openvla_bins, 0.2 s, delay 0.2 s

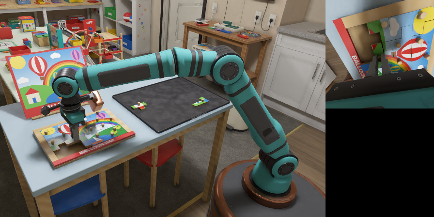R -336 106 967, -6 86 50, -64 -42 64, 11. Camera 1422, 6 -86 -50

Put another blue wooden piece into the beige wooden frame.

128 130 130 128 128 128 0
